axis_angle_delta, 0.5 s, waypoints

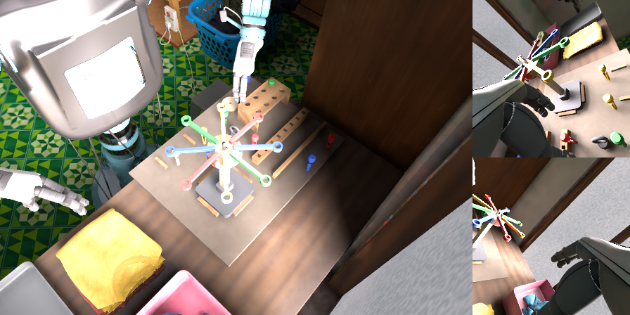R 447 -282 353, 26 22 -94, 72 61 34, 96, tips 15 -12 123, 21 106 124, 4 106 125. L 383 263 227, 1 0 -100, -61 79 -1, 71, tips 15 -4 125, 21 -90 126, 4 -90 126. Base. Camera 879 -238 991, -37 37 -85, 68 73 2

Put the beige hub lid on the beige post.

right position: 0.0 0.0 0.0; rotation: -0.95 -0.18 -0.27 0.1; middle: 0.0 0.0 0.0
left position: -9.9 4.9 -13.5; rotation: 0.02 0.02 -1.00 17.7; gripper: 7.1; thumb: 0.0 0.0 0.0; index: 0.0 0.0 0.0; middle: 0.0 0.0 0.0
base: 0.0 0.0 0.0
